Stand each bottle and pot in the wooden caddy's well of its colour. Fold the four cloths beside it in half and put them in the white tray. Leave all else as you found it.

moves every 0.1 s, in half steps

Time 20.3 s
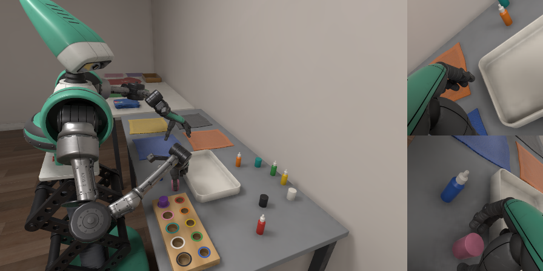C525 R477642443500600500487500599052t515513625i523581626m507581625r490540566l478540559e432613356 L473617498499600501410500456096t515512623i521394624m504394625r487393622l472396602e406580560

hold
Rt500505500i500495500m500495500
hold
Rt500505500i500495500m500495500
Rt499504500i500494500m500495500
Rt499505500i500494500m500495500
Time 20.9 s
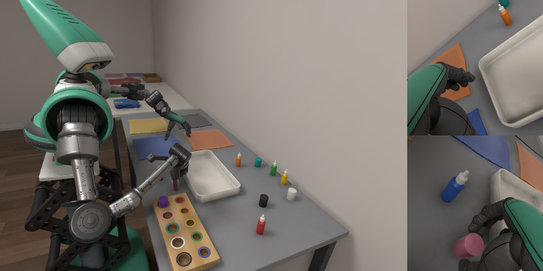C525 R477642443500600500487500599038t515520625i523573626m507573625r490540566l478540559e432613356 L473617498499600501410500456096t515512623i521394624m504394625r487393622l472396602e406580560

Ri500494500m500495500
Rt500505500i500493500m500495500
Rt500505500i500493500m500495500
Rt500506500i500493500m500495500
Rt500501499i500499499m500495500
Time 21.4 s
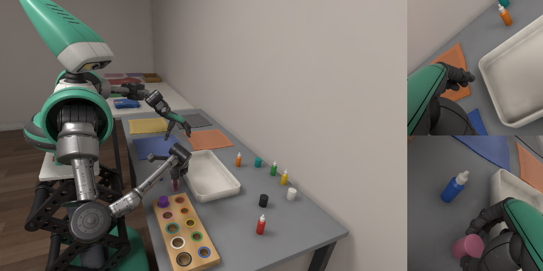C525 R477642443500600500487500599028t515524625i524566627m507567626r490540566l478540559e432613356 L473617498499600500410500456096t515512623i521394624m504394625r487393622l472396602e406580560

Rt501506498i500495498m500499499
Rt501513497i499493498m500497498r500500498l501500498
Rt502518496i499491498m499495498r500500497
Rm499494498l501500497
Ri498490497r500500497
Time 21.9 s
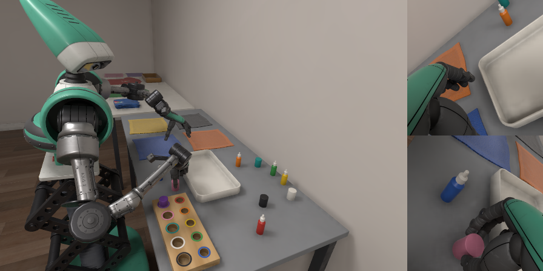C525 R477642443500600500487500599026t515525624i524565626m506567625r490540563l479540557e432613356 L473617498499600501410500456096t515512623i521394624m504394625r487393622l472396602e406580560

Rr500500497l500500498
Rr500500497l500500498
hold
Rr500500497l500501498
R499494501
R500488500r500501498l500501498
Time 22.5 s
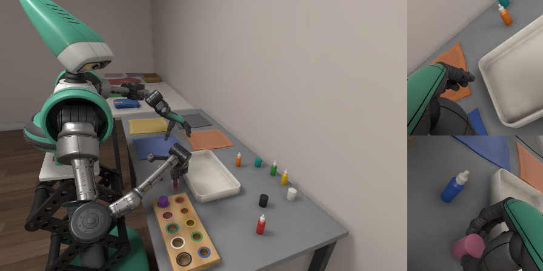C525 R477642443500600500487500599026t515525624i524565626m506566625r491540558l479540553e432613356 L473617498499600501410500456096t515512623i521394624m504394625r487393622l472396602e406580560

R500476500
R500462500
R502454491r499501499l500501499
R506454478500504500500
R509460457500510500500
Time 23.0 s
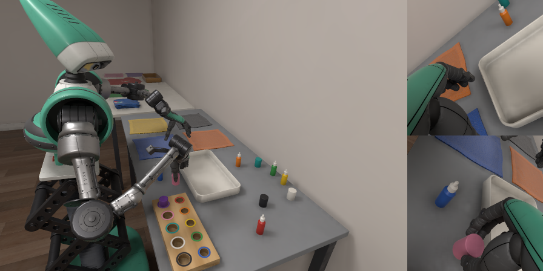C525 R477632441500600500488500599026t515525624i524565626m506566625r490541557l478542552e434611355 L473617498499600500410499456096t515512623i521394624m504394625r487393622l472396602e406580560

R515470435500516500500r500501499e465494479
R515476420499520501500e451502483
R514482413499522501500
R505490410497524500500
R492500410497526500500
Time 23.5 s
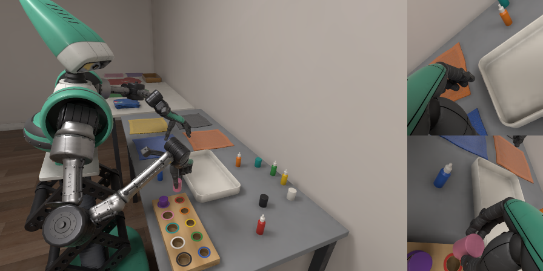C525 R481626420500600501506499600026t515525624i524565626m506566625r490542556l478542551e421611350 L473617498499600500410499456096t515512623i521394624m504394625r487393622l472396602e406580560

R484506410499528501500
R480510415500528500500
R478516429497524500500
R483522450497514500500
R488524471497506500500
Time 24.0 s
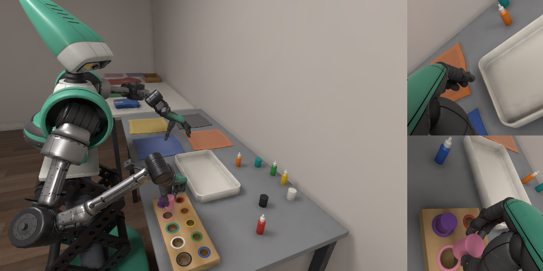C525 R476630400500600501527499596026t515525624i524565626m506566625r490542556l478542551e400615353 L472617498499600500410500456096t515512623i521394624m504394625r487393622l472396602e406580560

R492524488
R496520496
R496514499
R497506500
R499502501
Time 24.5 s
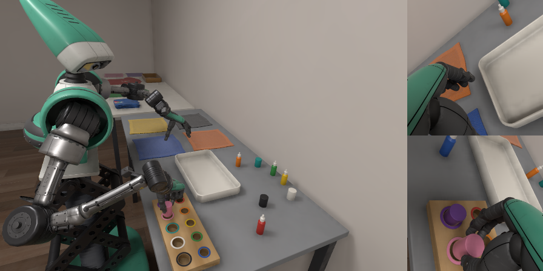C525 R475634399500600500528500596026t515525624i524565626m506566625r490542556l478542551e396615354 L473617498499600501410500456096t515512623i521394624m504394625r487393622l472396602e406580560

hold
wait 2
R500502500
R500504500499500501500
R501506501
R501508501
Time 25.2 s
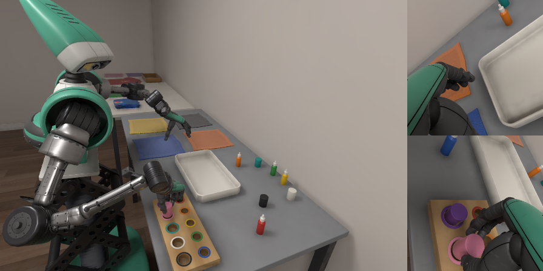C525 R475635399500600499528501596026t515525624i524565626m506566625r490542556l478542551e397615354 L473617498499600501410500456096t515512623i521394624m504394625r487393622l472396602e406580560

R500510500
R500510500
R500510500
R500512500
R500512500
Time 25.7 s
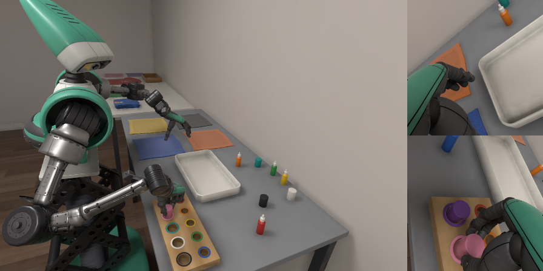C525 R475638399500600499528501596026t515525624i524565626m506566625r490542556l478542551e396616354 L473617498499600501410500456096t515512623i521394624m504394625r487393622l472396602e406580560

R500512500
R500510500
R500506500
hold
hold
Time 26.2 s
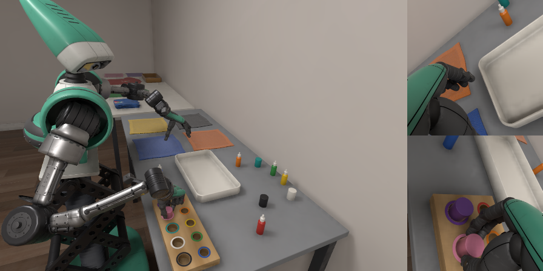C525 R476641399500600499528501596026t515525624i524565626m506566625r490542556l478542551e395616355 L473617498499600501410500456096t515512623i521394624m504394625r487393622l472396602e406580560

Rt501512497i499493498m501496498r500501500
Rt500504499i500497499m500498499
Rt500499500i500501500m500501500r500499500
Rt500499500i500501500m499501500r500499500
Rt500499500i500502500m500502500
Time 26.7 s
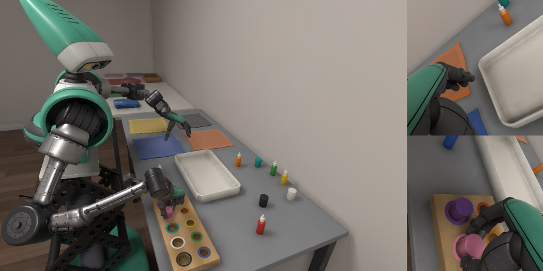C525 R476641399500600499528501596029t514523625i524567626m506568625r490542556l478542551e395616355 L473617498499600501410500456096t515512623i521394624m504394625r487393622l472396602e406580560

Rt500498500i500502500m500503500
Rt500495500i499507500m500506500r500500501l500499501
Rt501492500i499511500m500509501r500498503l500500503
Rt501494500r500499506l501498505
Ri500504500m500504500r500499504l500499503
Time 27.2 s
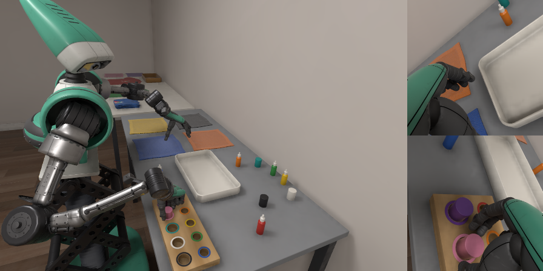C525 R476641399500600499528501596047t515516625i523578626m506577626r490540561l478540555e395616355 L473617498499600501410500456096t515512623i521394624m504394625r487393622l472396602e406580560

Rr500500503l501498504
Rr500500502
Rr500500502l501499503
Rr500500502l500500502
Rr500500502
Rr500500502
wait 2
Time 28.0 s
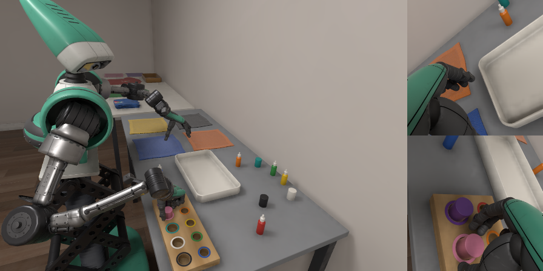C525 R476641399500600499528501596048t515515625i523578626m506578625r490540566l479539560e395616355 L473617498499600501410500456096t515512623i521394624m504394625r487393622l472396602e406580560

R500494500
R500484500
R500470500
R501460501
R510456504
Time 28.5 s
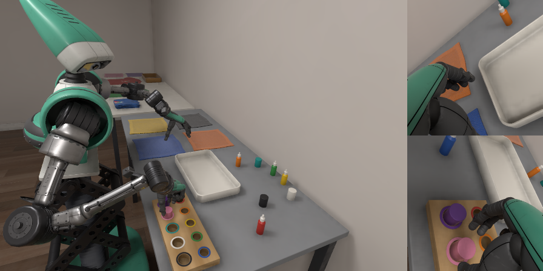C525 R476634399500600499528501596048t515515625i523578626m506578625r490540566l479539560e397615354 L473617498499600501410500456096t515512623i521394624m504394625r487393622l472396602e406580560

R523460504500504500500
R549470509500512500500
R572480513500518500500t500499500i500502500m500502500
R586486518500520500500
R592488520500520500500
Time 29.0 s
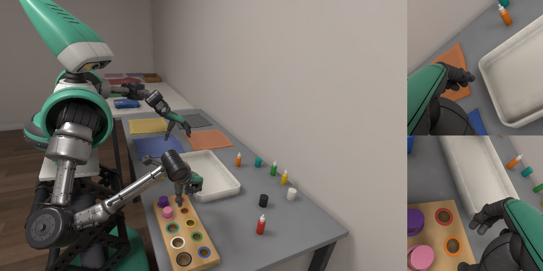C525 R492627403499600499540501592050t515515625i523579626m506579625r490540566l479539560e413613351 L473617498499600501410500456096t515512623i521394624m504394625r487393622l472396602e406580560

R593488522500522497500
R592488520500522497500t500498500i500501500m500501500
R593490519501522499500
R595490520501522496500
R595496523501522496500
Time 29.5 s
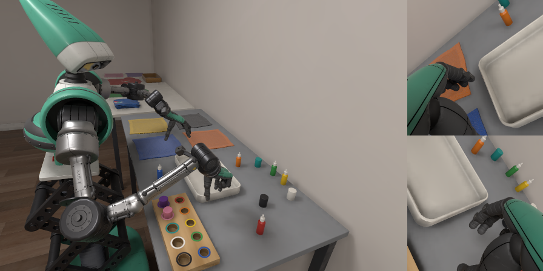C525 R517624409499600500557501582053t515513625i523580626m506580625r490540566l479539560e434606350 L473617498499600501410500456096t515512623i521394624m504394625r487393622l472396602e406580560

R593500524500522497500
R591506527500522497500
R591510527500524497500e562500545
R591512530500524497500
R592512532500522497500
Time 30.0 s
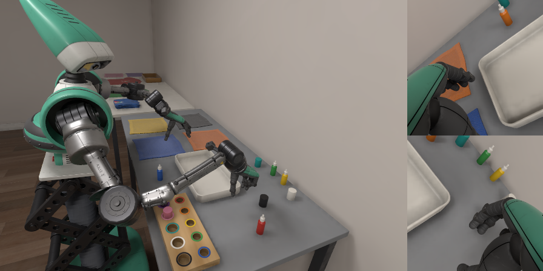C525 R541626416499600499573501568053t515513625i523580626m506580625r490540566l479539560e452602360 L473617498499600501410500456096t515512623i521394624m504394625r487393622l472396602e406580560

R591512530500522497500
R591514530500522497500
R587514529500522497500
R579516528500522497500
R555524522500516497500
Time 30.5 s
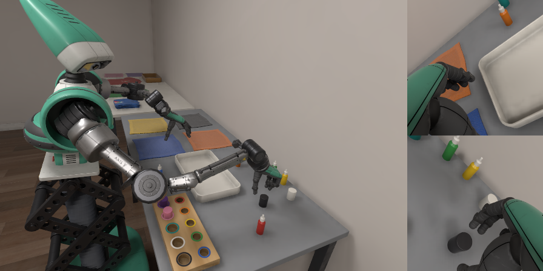C525 R563630423498600500585501553053t515513625i523580626m506581625r490540566l479539560e467600379 L473617498499600501410500456096t515512623i521394624m504394625r487393622l472396602e406580560

R533530514
R514538505
R504540504500500497500
R499538501
R499530501t500501500
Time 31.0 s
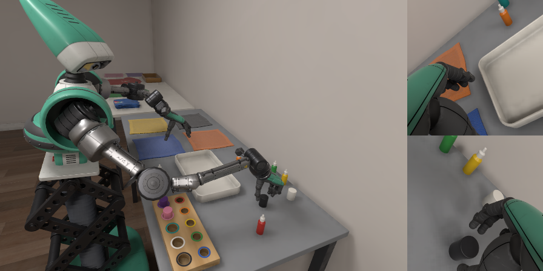C525 R566639424500600500586500551053t515513625i523580626m506581625r490540566l479539560e468602384 L473617498499600501410500456096t515512623i521394624m504394625r487393622l472396602e406580560

R499522501
R499514501
R500506500
hold
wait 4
R500500497t500503500i500497500m500497500
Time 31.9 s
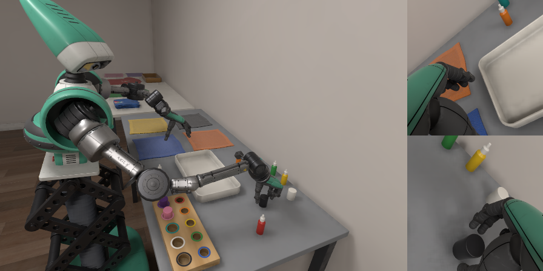C525 R566642425500600500586500551052t515514625i523580626m506580625r490540566l479539560e467603384 L473617498499600501410500456096t515512623i521394624m504394625r487393622l472396602e406580560

Rt500505500i500495500m500495500
Rt500505500i500495500
Rt500505500i500494500m500495500
Rt500504500i500494500m500495500
Rt500504500i500493500m500495500
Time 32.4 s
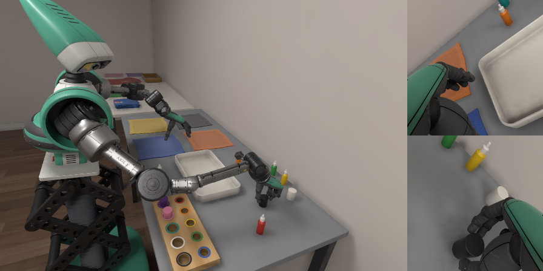C525 R566642424500600500586500551036t515521625i523571626m506572625r490540566l479539560e467603384 L473617498499600501410500456096t515512623i521394624m504394625r487393622l472396602e406580560

Rt500504500i500493500m500495500
Rt500505500i500493500m500495500
Rt500505500i500493500m500495500
Rt500500499i500498499m501495500
Rm501495500
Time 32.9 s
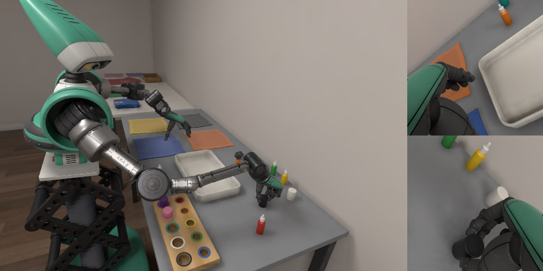C525 R566642424500600500586500551028t515522625i524565626m506565626r490540566l479539560e467603384 L473617498499600500410500456096t515512623i521394624m504394625r487393622l472396602e406580560

Rt500503499i500496499m500500499
Rt500510499i500494499m500499499r500500499l500500499
Rt501515498i499492499m499497499r500500497l501500497
Rm500496499
Rt502512498i498492498r500500497l501501497
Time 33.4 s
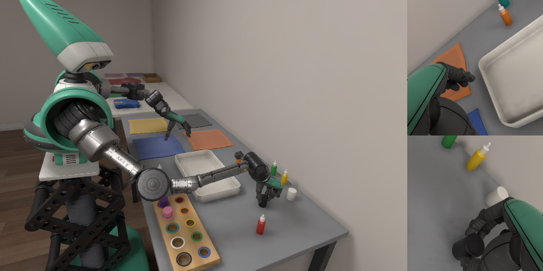C525 R566642424500600500586500551025t515525625i524565626m506565625r490540563l479539557e467603384 L473617498499600501410500456096t515512623i521394624m504394625r487393622l472396602e406580560

Rm500495498r500500497l501500497
Rt502512497r500500497l500500498
Rt502513497r500500497l500500498
R500498500r500500497l500500498
R500492500i499491497l500501498
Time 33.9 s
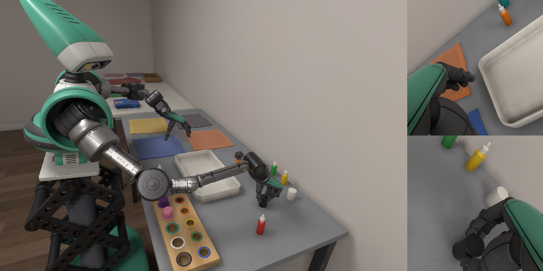C525 R566642424500600500586500551025t515524625i524564626m506565625r491540559l479540553e467603384 L473617498499600501410500456096t515512623i521394624m504394625r487393622l472396602e406580560

R500482500t502514497r499501498l500501498
R499466499
R494456497m500495498l500501499
R480456490t503515497r500502499
R463464478500498500500l500501499
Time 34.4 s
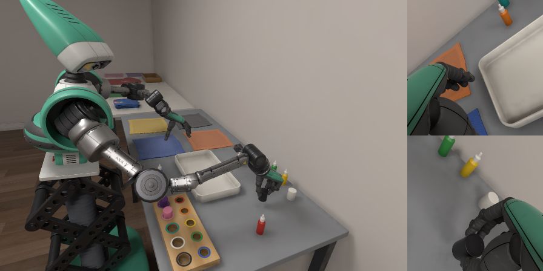C525 R564633423500600500586500551025t515524625i525564626m506565625r490542557l478541551e467602381 L473617498499600500410499456096t515512623i521394624m504394625r487393622l472396602e406580560

R443472465500496500500t503516496i498490497m499494498
R430478456r500501499
R421482451501496501500
R418486451500494503500
R421488448500494503500
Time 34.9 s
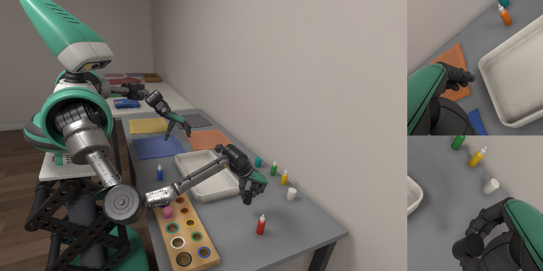C525 R547628412501600500584499554025t516525625i524564626m506564625r490543556l478542551e454603362 L473617498499600500410499456096t515512623i521394624m504394625r487393622l472396602e406580560

R425490443500494503500
R427496438500494503500
R430500435500494503500e427508462
R432502432500494503500
R434502430500494503500
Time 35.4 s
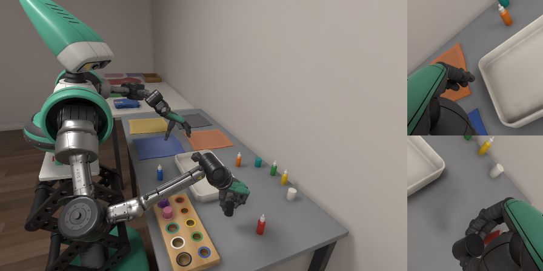C525 R527628393501600500581499559025t516525625i524564626m506564625r490543556l478542551e435603349 L473617498499600500410499456096t515512623i521394624m504394625r487393622l472396602e406580560

R432504429
R432504429500496503500
R432504429500494503500
R434502430500494503500
R434502430499494501500
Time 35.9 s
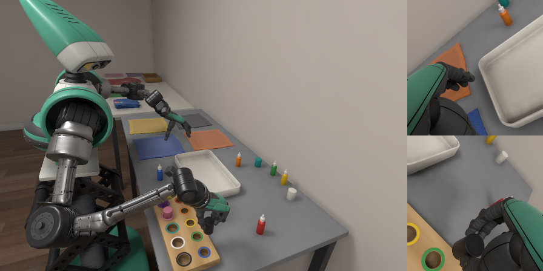C525 R509628375500600500578500562025t516525625i524564626m506564625r490543556l478542551e416610348 L473617498499600500410499456096t515512623i521394624m504394625r487393622l472396602e406580560

R435504431499494501500
R440506438501494501500
R447510445501496501500t501516496
R461516460
R473520473
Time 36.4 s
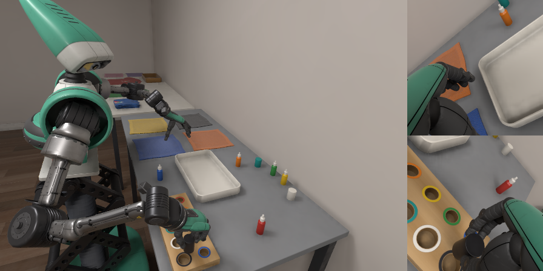C525 R496631361501600501576499565025t515525625i524564626m506564625r490543556l478542551e403613350 L473617498499600500410500456096t515512623i521394624m504394625r487393622l472396602e406580560

R482518481499500501500
R486516485
R492512491
R495508493
hold
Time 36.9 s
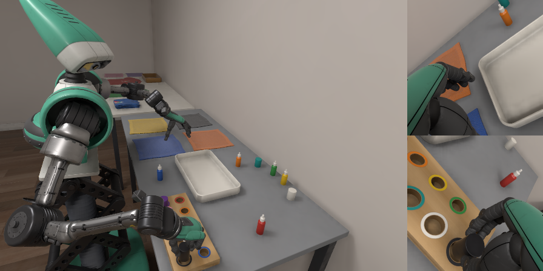C525 R494635358500600500576500565025t515525625i524564626m506565625r490543556l478542551e400613352 L473617498499600501410500456096t515512623i521394624m504394625r487393622l472396602e406580560

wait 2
R500502500
R500506500
R500508500
R500510500501500499500
R500512500
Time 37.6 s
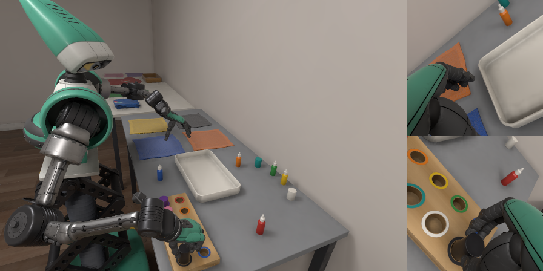C525 R494636358500600500576500565025t515525625i524564626m506565625r490543556l478542551e399614352 L473617498499600501410500456096t515512623i521394624m504394625r487393622l472396602e406580560

R500514500
R500514500
R500512500
R500510500
R500508500
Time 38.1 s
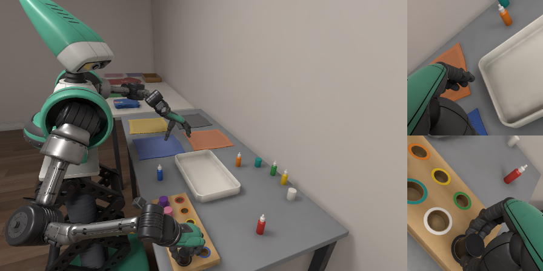C525 R494640358501600501576499565025t515525625i524564626m506565625r490543556l478542551e399615353 L473617498499600501410500456096t515512623i521394624m504394625r487393622l472396602e406580560

hold
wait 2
Rt501508499i499495499m500497499
Rt500501500i500499500m500499500
Rt500499500i500501500m500501500
Rt500499500i500502500m500502500
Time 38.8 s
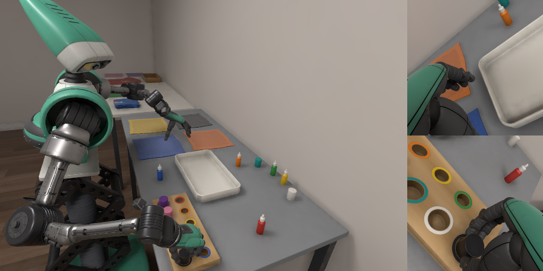C525 R494641358501600500576499565028t515523625i524565626m506565625r490543556l478542551e398615353 L473617498499600501410500456096t515512623i521394624m504394625r487393622l472396602e406580560

Rt500499500i500502500m500503500
Rt500498500i500503500m500503500
Rt500493499i500510499m500508500r500500503l500499503
Rt500492499i499511499m500510500r500499504
Rt500495500r500498507l501498506
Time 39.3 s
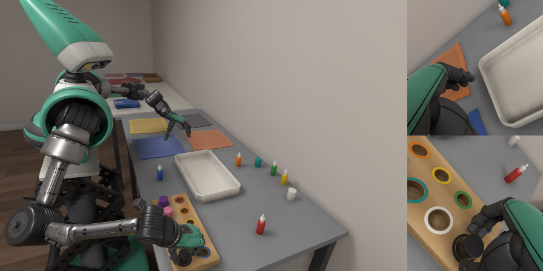C525 R494641358501600500576499565043t515517624i524575625m506574625r490542558l478541553e398615353 L473617498499600501410500456096t515512623i521394624m504394625r487393622l472396602e406580560

Rt500499500m501504500l500499504
Rr500500503l500500503
Rr500500502l500500502
Rr500500502
Ri500499500
Rr500500502l501500501
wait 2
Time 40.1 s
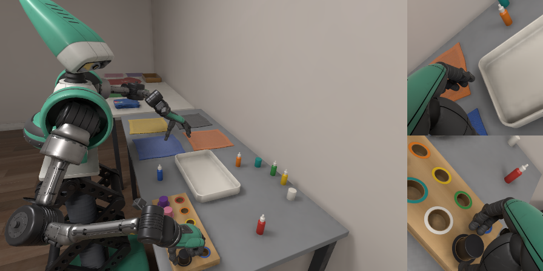C525 R494641358501600500576499565047t515516624i523578625m507578625r490541566l479540559e398615353 L473617498499600501410500456096t515512623i521394624m504394625r487393622l472396602e406580560

R499494501l500499501
R499484501
R500470500
R503462500
R512458505
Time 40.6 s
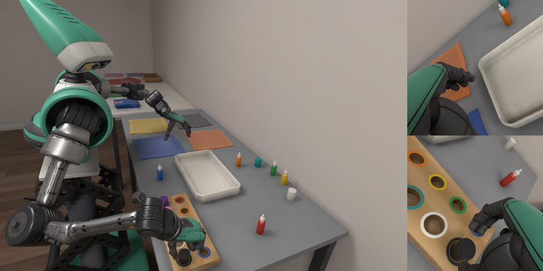C525 R494634358501600500576499565047t515516624i523578625m507578625r490541566l479539560e400614352 L473617498499600501410500456096t515512623i521394624m504394625r487393622l472396602e406580560

R525460511501498501500
R547468523500496500500
R566476532499496501500
R576480538499494501500
R580480539500494500500
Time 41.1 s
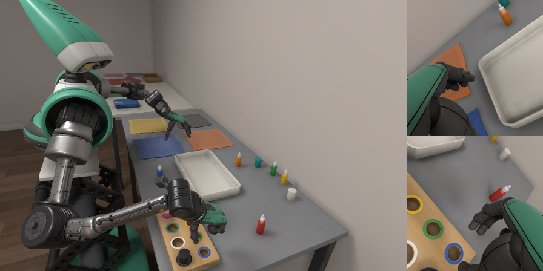C525 R509627366499600500573500568047t515516624i523578625m507578625r490541566l479539560e414609347 L473617498499600501410500456096t515512623i521394624m504394625r487393622l472396602e406580560

R582482541500494497500
R583482542500494497500
R583484542
R583488542501496499500e575446494
R582494544
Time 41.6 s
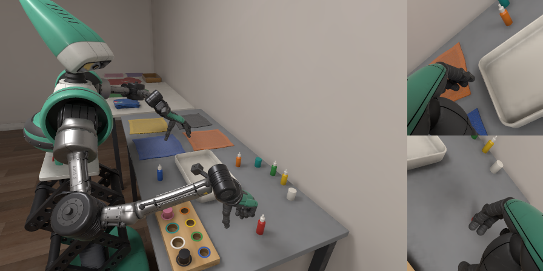C525 R531623377499600500570501572047t515516624i523577625m507578625r490541566l479539560e435597345 L473617498499600501410500456096t515512623i521394624m504394625r487393622l472396602e406580560

R582498544
R579500541500500497500
R576502535
R571504534
R567508536
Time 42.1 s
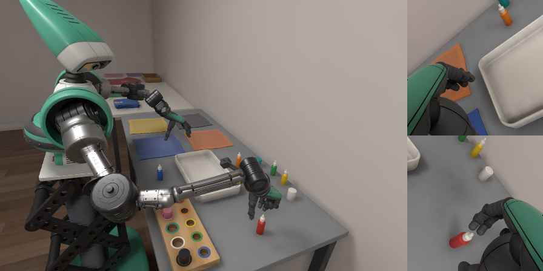C525 R550623387499600500570501572047t515516624i523577625m507578625r490541566l479539560e453589353 L473617498499600501410500456096t515512623i521394624m504394625r487393622l472396602e406580560

R551516530
R528526520
R510536509
R502538504
R499540501
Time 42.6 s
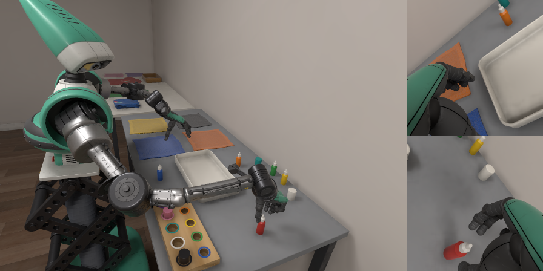C525 R556630390499600500570500572047t515516624i523577625m507578625r490541566l479539560e459593361 L473617498499600501410500456096t515512623i521394624m504394625r487393622l472396602e406580560

R499540501
R500538500
R500532500
R500522500
R499514501
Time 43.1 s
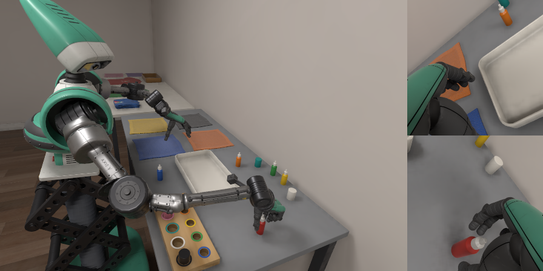C525 R556640390500600500570500572047t515516624i523577625m507578625r490541566l479539560e459596362 L473617498499600501410500456096t515512623i521394624m504394625r487393622l472396602e406580560

R499508501
hold
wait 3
R500498500
R500496500
hold
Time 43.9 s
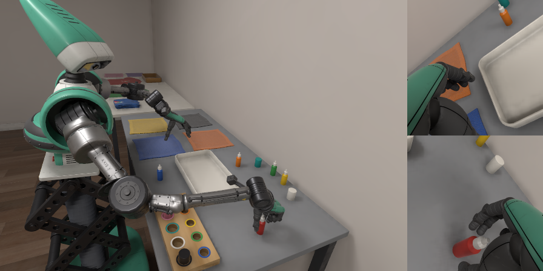C525 R556640390500600500570500572047t515516624i523577625m507578625r490541566l479539560e458596362 L473617498499600501410500456096t515512623i521394624m504394625r487393622l472396602e406580560

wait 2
Rt500504500i500496500m500496500
Rt500505500i500495500m500495500
Rt500505500i500495500m500495500
Rt500504500i500495500m500495500
Rt500504500i500495500m500495500
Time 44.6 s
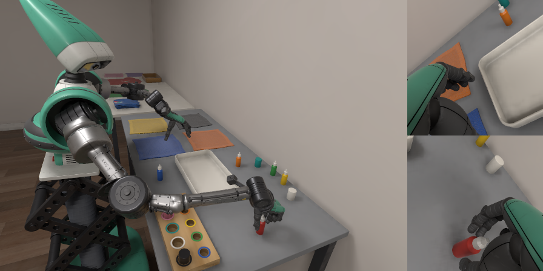C525 R556640390500600500570500572036t515521624i523571625m507572625r490541566l479539560e458596362 L473617498499600501410500456096t515512623i521394624m504394625r487393622l472396602e406580560

Rt500504500i500495500m500495500
Rt500504500i500495500m500495500
Rt500504500i500495500m500495500
Rt500504500i500495500m500495500
Rt500504500i500495500m500495500
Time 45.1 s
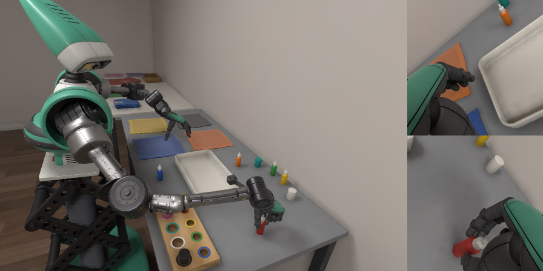C525 R556640390500600500570500572022t515527624i523563625m507564625r490541566l479539560e458596362 L473617498499600501410500456096t515512623i521394624m504394625r487393622l472396602e406580560

Rt500505500i500495500m500495500
Rt500502499i500499499m500499499
Rt501508498i499497499m500497498r500500498l500501499
Rt501513496i499495498m499495497r500500497l501500497
Rt501515496i499493498m499493497l501500497
